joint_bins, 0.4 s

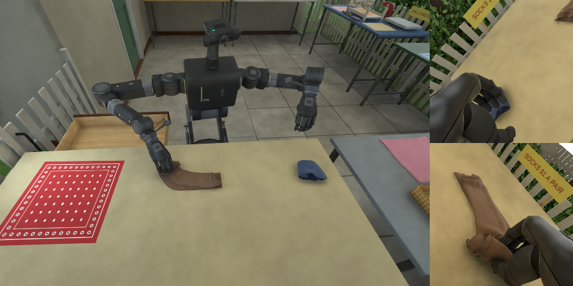R joints 97 86 -91 128 68 -38 24, 469 -278 145, 19 10 -98, 86 46 22, 7, tips 16 36 123, 20 58 125, 4 57 125, -12 54 122, -27 56 109. L joints 74 77 -28 118 92 -87 13, 443 334 296, 1 0 -100, -91 42 -1, 40, tips 15 -19 124, 21 -74 125, 4 -74 125, -12 -74 122, -28 -77 109. Torso joints 154. Base. Camera 1059 -189 902, -68 15 -72, 19 98 2

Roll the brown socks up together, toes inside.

127 126 128 127 126 129 129 17 127 120 131 128 131 130 129 129 129 128 125 128 128 125 128 128 128 128 128 128 128 128 107 128 128 128 128 128 128 128 128 128 128 128 128 128 128 128 128 128 128 128
